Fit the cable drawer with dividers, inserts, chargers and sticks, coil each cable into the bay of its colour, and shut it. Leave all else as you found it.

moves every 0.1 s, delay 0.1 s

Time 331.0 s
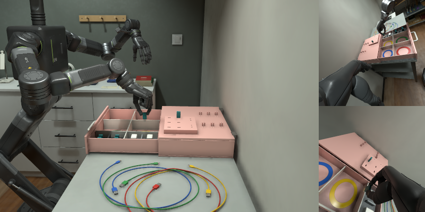C518 R476598526506600500600494496005t515533624i516559625m507545563r490543555l478542551e388556476 L469561650500600500447500585096t515512623i521394624m504394625r487393622l472396602e412556715

R446514482500498501500
R451515484
R462518488
R475520492
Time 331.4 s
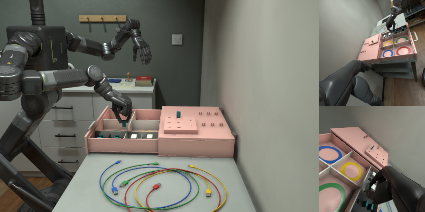C518 R459604520506600499600494498005t515533624i516559625m507545563r490543555l478542551e374551469 L469561650500600500447500585096t515512623i521394624m504394625r487393622l472396602e412556715

R487520496
R496517499
R500511500
hold
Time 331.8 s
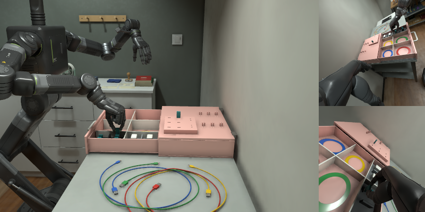C518 R454611519505600500600495498005t515533624i516559625m507545563r490543555l478542551e368549468 L469561650500600500447500585096t515512623i521394624m504394625r487393622l472396602e412556715

hold
hold
Rl501499501
hold
hold
Rl501499501
hold
Rl501499501
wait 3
R499500500
R500501501500499501500
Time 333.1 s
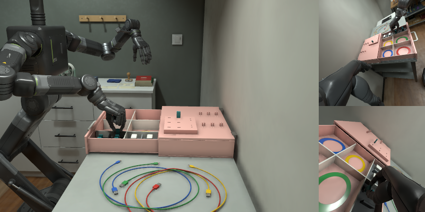C518 R454612519505600500600495498005t515533624i516559625m507545563r490543556l479540552e369550468 L469561650500600500447500585096t515512623i521394624m504394625r487393622l472396602e412556715

R500502501
R500504501
R499505500
R499506500
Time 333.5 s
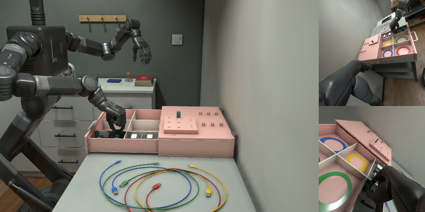C518 R454613519504600500600496499005t515533624i516559625m507545563r490543556l479540552e369550468 L469561650500600500447500585096t515512623i521394624m504394625r487393622l472396602e412556715

R500505500
R500505500
R500504500
hold
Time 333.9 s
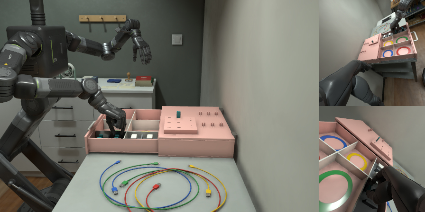C518 R454616519504600500600496499005t515533624i516559625m507545563r490543556l479540552e369551468 L469561650500600500447500585096t515512623i521394624m504394625r487393622l472396602e412556715

hold
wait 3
R500500501
hold
hold
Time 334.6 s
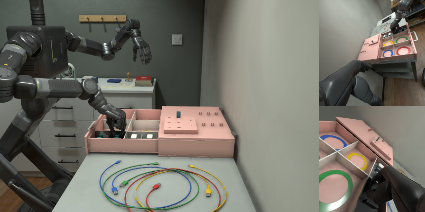C518 R454616519504600500600496499004t515533624i516560625m507545563r490543556l479540552e369552468 L469561650500600500447500585096t515512623i521394624m504394625r487393622l472396602e412556715

hold
Rt501507498i501494498l500499501
R499499501t500501500i500499500l500500501
Rt500499500i500501500l500501500
Rt500498500i500501500l500501500
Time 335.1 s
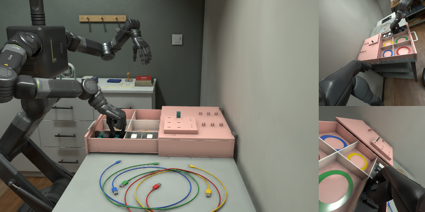C518 R454616519504600500600496499006t515532624i516561626m507545563r490543556l479540553e369552468 L469561650500600500447500585096t515512623i521394624m504394625r487393622l472396602e412556715

Rt500498500i500502500
R500499500t500497500
Ri499502500
Rt500499500i499502500m500500502r500499502l501499502
Rm500499507r500498506l501498503
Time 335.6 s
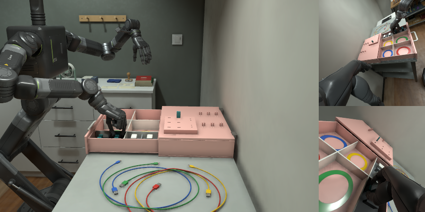C518 R454616519504600500600496499011t515528624i515564626m507545563r490543556l478540552e369552468 L469561650500600500447500585096t515512623i521394624m504394625r487393622l472396602e412556715

Rm500499505r500499504l501499505
R500498500t500498500i500502500m500499507r500498506l500500504
R499493500m499500505
R502486501m499500505r500498503l500500502
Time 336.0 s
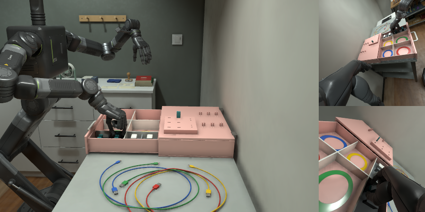C518 R454616519504600500600496499011t515528624i515566626m507544569r490541561l479539557e370552468 L469561650500600500447500585096t515512623i521394624m504394625r487393622l472396602e412556715

R517481505r500500502
R534480510r500500502
R547481514500501500500
R553481516
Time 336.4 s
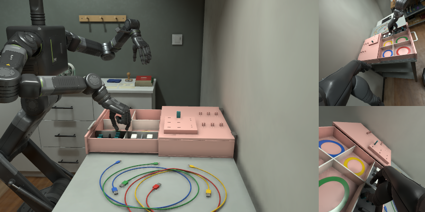C518 R460610521505600500600495499013t515527624i515567626m506543574r490540565l479539559e374553470 L469561650500600500447500585096t515512623i521394624m504394625r487393622l472396602e412556715

R555480517500501499500
R555479516
R555479516500501499500
R554479516
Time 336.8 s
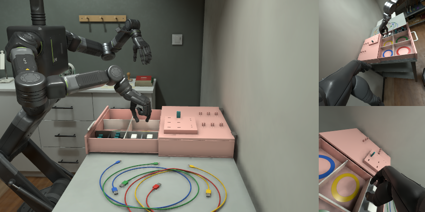C518 R485602527505600500600495497013t515527624i515567626m506543574r490540566l479539559e397559482 L469561650500600500447500585096t515512623i521394624m504394625r487393622l472396602e412556715

R555479517500501499500
R553480515
R551481514500501499500
R545484513
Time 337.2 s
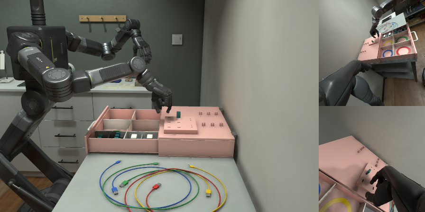C518 R504595533504600500600496496013t515527624i515567626m506543574r490540566l479539559e410557493 L469561650500600500447500585096t515512623i521394624m504394625r487393622l472396602e412556715

R532491509499501499500
R517500505
R506503501
hold
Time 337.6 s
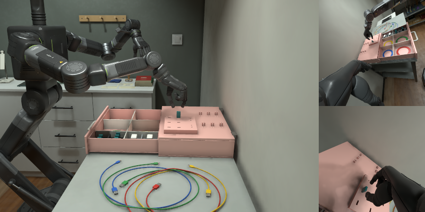C518 R518592537504600500600496496013t515527624i515567626m506543574r490540566l479539559e420554504 L469561650500600500447500585096t515512623i521394624m504394625r487393622l472396602e412556715

hold
hold
hold
R499502499
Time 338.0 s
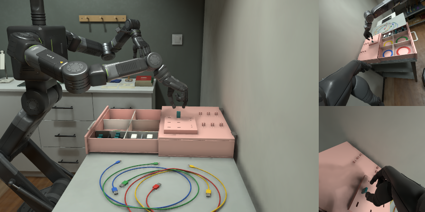C518 R519592537505600499600495495013t515527624i515567626m506543574r490540566l479539559e420554505 L469561650500600500447500585096t515512623i521394624m504394625r487393622l472396602e412556715

R499506499501501499500
R499511499
R499513499
R499512499
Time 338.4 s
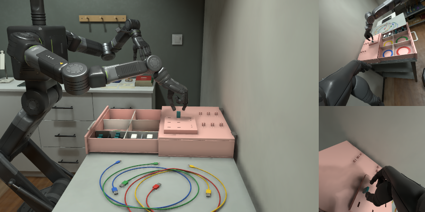C518 R519596537506600500600494495013t515527624i515567626m506543574r490540566l479539559e420556505 L469561650500600500447500585096t515512623i521394624m504394625r487393622l472396602e412556715

R499509500
R499504500
hold
hold
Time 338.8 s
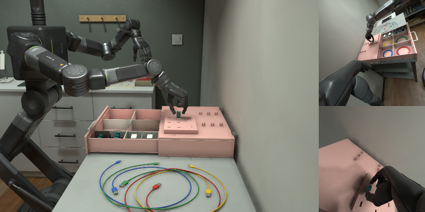C518 R519599537506600500600494495013t515527624i515567626m506543574r490540566l479539559e420557505 L469561650500600500447500585096t515512623i521394624m504394625r487393622l472396602e412556715

hold
hold
hold
R499498499
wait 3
Rt500505500i500493500
hold
Rt500505500i501493499
Rt500504500i501493499
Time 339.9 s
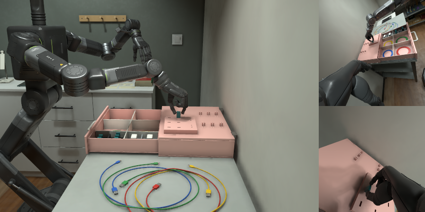C518 R519599537506600500600494495008t515530624i515562626m506543574r490540566l479539559e419557505 L469561650500600500447500585096t515512623i521394624m504394625r487393622l472396602e412556715

Rt500501499i500496499
Rt501506498i501493498m500500499r500500499l500500499
Rt501511496i502489496m500500497r500500497l501500497
Rt502513496i502489496
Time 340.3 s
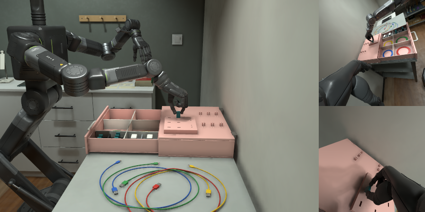C518 R519599537506600500600494495006t515530624i516559626m506544574r490540566l479539559e419557505 L469561650500600500447500585096t515512623i521394624m504394625r487393622l472396602e412556715

Rt501512497m500500497r500500497l501501497
Rm500500497r500500497
Rm500500497r500500497l500500498
Rm500500497r500500497l500500498
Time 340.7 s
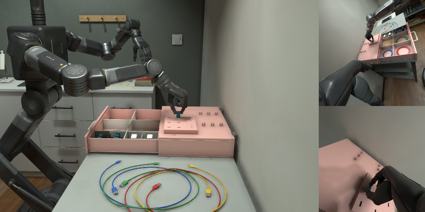C518 R519599537506600500600494495005t515531624i516558625m506544569r490540561l479540555e419557505 L469561650500600500447500585096t515512623i521394624m504394625r487393622l472396602e412556715

hold
Rm500500497r500501497l500501498
R498495500e500502502
R498488500t502512497m500500497l500501498
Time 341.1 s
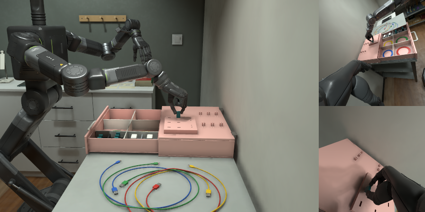C518 R519599537506600500600494494005t515531624i516558625m506544566r491540558l479540553e419557505 L469561650500600500447500585096t515512623i521394624m504394625r487393622l472396602e412556715

R490484498r499501499l500501499
R476483494m500501498l500501499
R460489490500499500500
R448497487r500502499
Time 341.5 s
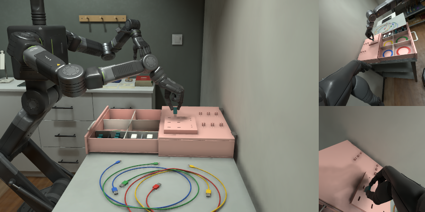C518 R513593535506600500600494495005t515532624i516559625m506545563r490541557l478541551e417556501 L469561650500600500447500585096t515512623i521394624m504394625r487393622l472396602e411555715

R441506486
R439509486
R439509487500499501500
R439509487
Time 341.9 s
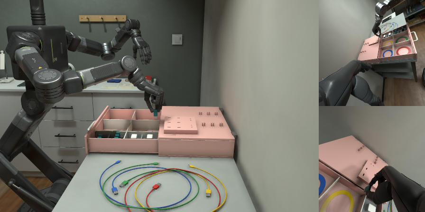C518 R491595530507600500600493495005t515532624i516559625m506545563r490543556l478542551e402558486 L469561650500600500447500585096t515512623i521394624m504394625r487393622l472396602e411556715

R439509487500499501500
R438509486
R439509486501499501500
R440509486
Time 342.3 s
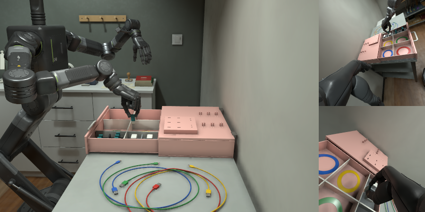C518 R467599525506600500600493497005t515532624i516559625m506545563r490543556l478542551e383554473 L469561650500600500447500585096t515512623i521394624m504394625r487393622l472396602e411556715

R441510487500499501500
R444510488
R454513491500499500500
R466517493
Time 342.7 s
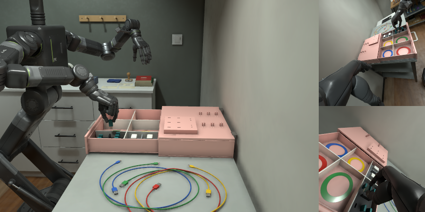C518 R443604520506600500600494498005t516532624i516559625m506545563r490543556l478542551e361540465 L469561650500600500447500585096t515512623i521394624m504394625r487393622l472396602e412556715

R479520496
R491519498500499501500
R498514499
R501507500
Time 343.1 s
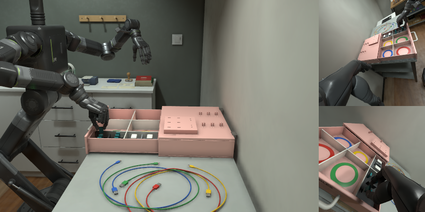C518 R437611519506600500600494499005t516532624i516559625m506545563r490543556l478542551e358539464 L469561650500600500447500585096t515512623i521394624m504394625r487393622l472396602e412556715

hold
hold
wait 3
R501499501
hold
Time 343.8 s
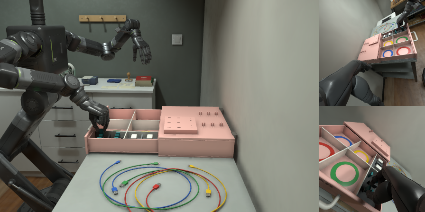C518 R437612519506600500600494499005t516532624i516559625m506545563r490543556l478542551e358539465 L469561650500600500447500585096t515512623i521394624m504394625r487393622l472396602e412556715

hold
R500499501
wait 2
Rt501512496l501499501
hold
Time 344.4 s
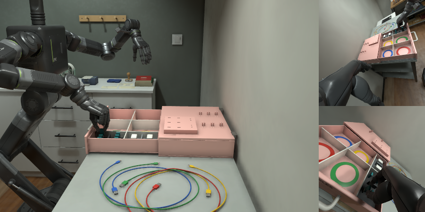C518 R438611519506600500600494499005t515532624i516559625m506545563r490543556l478541551e358539465 L469561650500600500447500585096t515512623i521394624m504394625r487393622l472396602e412556715

hold
Rl501499501
hold
Rl501499501
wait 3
R499501500501501500500
R499503501
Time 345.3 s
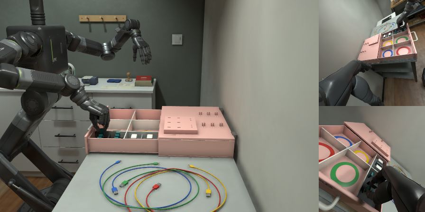C518 R438612519506600500600494499005t515532624i516559625m506545563r490543556l479539552e358539465 L469561650500600500447500585096t515512623i521394624m504394625r487393622l472396602e412556715

R499504501501501500500
R500505501
R500505500
R500506500
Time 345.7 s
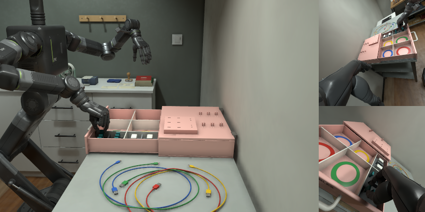C518 R437614519506600502600494498005t515532624i516559625m506545563r490543556l479539552e359540465 L469561650500600500447500585096t515512623i521394624m504394625r487393622l472396602e412556715

R500505500
R500506500
R500504500
hold
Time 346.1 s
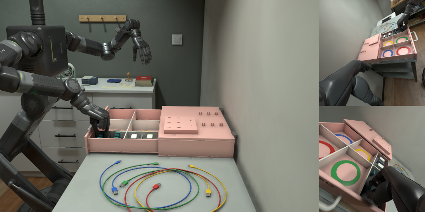C518 R438616519506600501600494498005t515532624i516559625m506545563r490543556l479539552e359542465 L469561650500600500447500585096t515512623i521394624m504394625r487393622l472396602e412556715

R499500501
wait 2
R501500501t501509497i501491497l500499501
R502499501t500503499i500497499l500500501
Rt500499500i500501500l500501500
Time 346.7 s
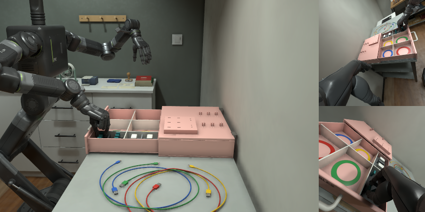C518 R438616519506600501600494498005t515532624i516559625m506545563r490543556l479539553e359542465 L469561650500600500447500585096t515512623i521394624m504394625r487393622l472396602e412556715

Rt500499500l500501500
Rt500499500i500502500
Rt501498500i500502500
R500499500i500503500
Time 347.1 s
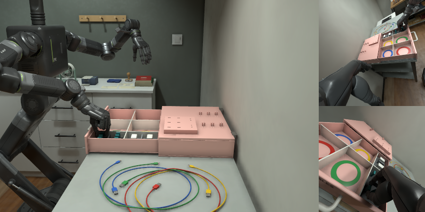C518 R438616519506600501600494498008t515530624i516561625m506545563r490543556l478540553e359542465 L469561650500600500447500585096t515512623i521394624m504394625r487393622l472396602e412556715

Rt500498500m500500501r500499501
Rt499500500i499503500m500498504r500498503l500500502
Rm500499503r500497504l500501504
Rm500499507r500499506l501499504
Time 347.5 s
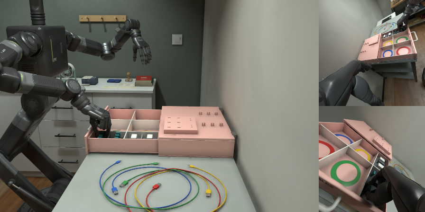C518 R438616519506600501600494498011t515528624i515565626m506544566r490541558l478540554e359542465 L469561650500600500447500585096t515512623i521394624m504394625r487393622l472396602e412556715

R500497500m500500505r500499505l501499504
R500493500r500500504
R500485501m500500502l500500502
R500477501m500500502r500500502
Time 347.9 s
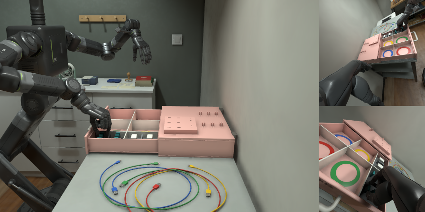C518 R438615519506600501600494498011t515529624i515566626m506543571r490540564l479539558e359541465 L469561650500600500447500585096t515512623i521394624m504394625r487393622l472396602e412556715

R500471500m500500502
R499469500m500500502
R499472500
R499480501
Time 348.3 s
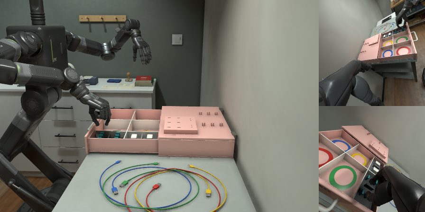C518 R438602519506600501600494498011t515529624i515566626m506543573r490540566l478539559e357535464 L469561650500600500447500585096t515512623i521394624m504394625r487393622l472396602e412555715

R500489500m500501501
hold
R500498500
hold
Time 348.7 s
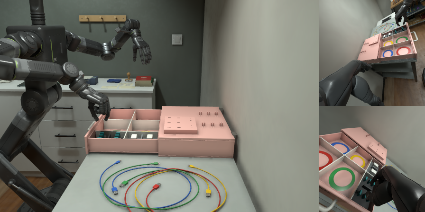C518 R438600519506600501600494498011t515529624i515566626m506544574r490540566l478539559e356534464 L469561650500600500447500585096t515512623i521394624m504394625r487393622l472396602e412556715

R500499501
hold
Li499500500m500507500r500502500
Li497500500m500533494r500520501l501508504
Li495500500m501555473r501551487l503537506
Lm502549457r502561457l507561486
Li497500500m502526462r502540448l506552460
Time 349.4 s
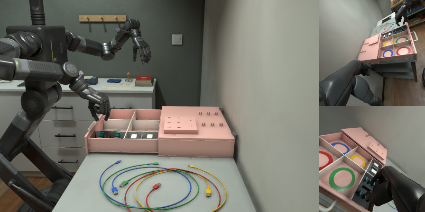C518 R438600519506600501600494498011t515529624i515566626m506544574r490540566l478539559e356534464 L469561650500600500447500585078t515512623i517395624m505442608r488434615l474423609e412556715

Lr502513464l504525456
Lm500502493r501501488l500503472
Lm500500495r500500498l500500492
Lm500500496r500500498l501500498
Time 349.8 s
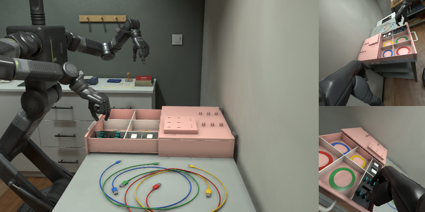C518 R438600519506600501600494498011t515529624i515566626m506544574r490540566l478539559e356534464 L469561650500600500447500585071t515512623i515395624m506457579r490460570l479462563e412556715

Rt500495501i499506501 Ll501500498
Rt500483503i499519502 Lr500500498l500500498
Rt500470501i499531500 Lr500500498l500499499
Rt500467498i500531497 Ll500499499
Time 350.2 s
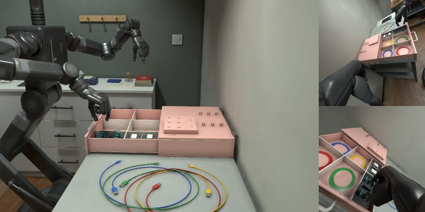C518 R438600519506600501600494498029t515517626i514579628m506544574r490540566l478539559e356534464 L469561650500600500447500585071t515512623i515395624m506457575r490460567l479462560e412556715

Rt500476496i501520496
hold
hold
hold
